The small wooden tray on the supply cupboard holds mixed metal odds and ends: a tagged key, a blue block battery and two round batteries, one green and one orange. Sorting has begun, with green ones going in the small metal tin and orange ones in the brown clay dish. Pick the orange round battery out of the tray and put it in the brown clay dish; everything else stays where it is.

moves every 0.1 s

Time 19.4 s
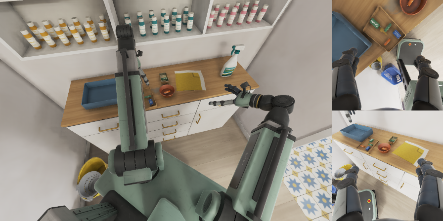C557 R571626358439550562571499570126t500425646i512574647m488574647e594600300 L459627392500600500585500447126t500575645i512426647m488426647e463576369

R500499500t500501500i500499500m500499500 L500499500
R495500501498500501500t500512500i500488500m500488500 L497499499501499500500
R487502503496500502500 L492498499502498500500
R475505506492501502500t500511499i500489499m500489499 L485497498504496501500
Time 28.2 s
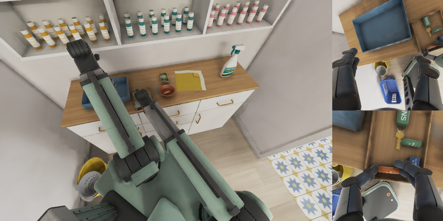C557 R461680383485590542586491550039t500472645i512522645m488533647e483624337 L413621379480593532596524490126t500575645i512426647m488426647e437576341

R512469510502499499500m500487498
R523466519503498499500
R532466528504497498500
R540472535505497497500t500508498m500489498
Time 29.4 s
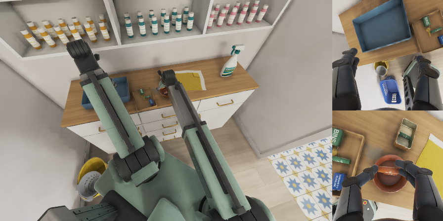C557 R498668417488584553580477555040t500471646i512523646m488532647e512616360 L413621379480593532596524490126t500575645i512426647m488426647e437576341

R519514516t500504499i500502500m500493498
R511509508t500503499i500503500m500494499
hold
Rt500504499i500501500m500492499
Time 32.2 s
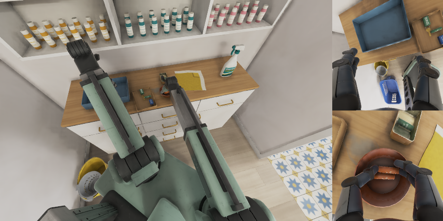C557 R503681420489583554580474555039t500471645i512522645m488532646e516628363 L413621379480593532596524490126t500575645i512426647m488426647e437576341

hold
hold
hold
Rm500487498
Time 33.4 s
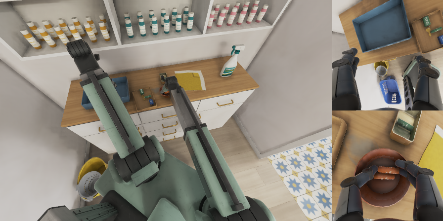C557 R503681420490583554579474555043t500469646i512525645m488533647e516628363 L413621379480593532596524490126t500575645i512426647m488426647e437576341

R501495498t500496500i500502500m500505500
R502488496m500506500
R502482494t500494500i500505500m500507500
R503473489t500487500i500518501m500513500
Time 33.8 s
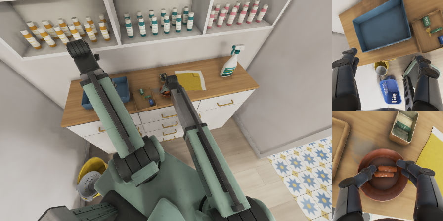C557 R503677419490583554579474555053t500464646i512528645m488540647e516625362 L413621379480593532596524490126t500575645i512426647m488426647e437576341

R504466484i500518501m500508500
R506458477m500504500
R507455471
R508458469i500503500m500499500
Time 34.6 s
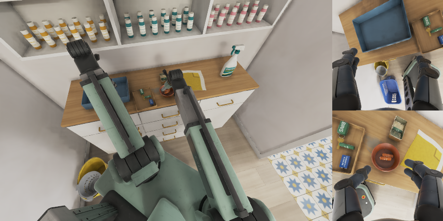C557 R506655402490583554579474555075t500454646i512545646m488546647e519606346 L413621379480593532596524490126t500575645i512426647m488426647e437576341

hold
hold
hold
hold
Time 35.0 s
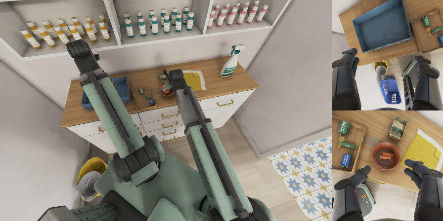C557 R507654402490583554579474555075t500454646i512545646m488546647e520605345 L413621379480593532596524490126t500575645i512426647m488426647e437576341

hold
hold
hold
hold
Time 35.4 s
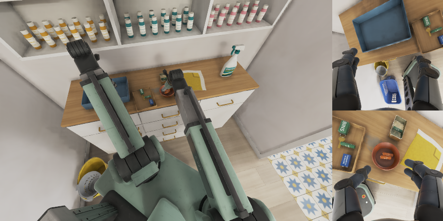C557 R507654402490583554579474555075t500454646i512545646m488546647e520605345 L413621379480593532596524490126t500575645i512426647m488426647e437576341

hold
hold
hold
hold
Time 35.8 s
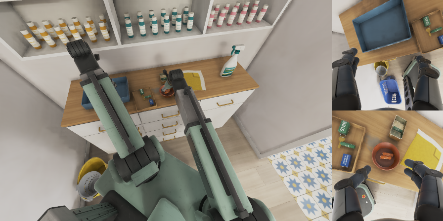C557 R507654402490583554579474555075t500454646i512545646m488546647e520605345 L413621379480593532596524490126t500575645i512426647m488426647e437576341

hold
hold
hold
hold
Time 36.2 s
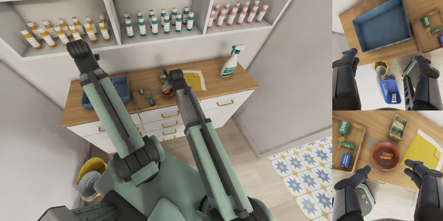C557 R507654402490583554579474555075t500454646i512545646m488546647e520605345 L413621379480593532596524490126t500575645i512426647m488426647e437576341

done
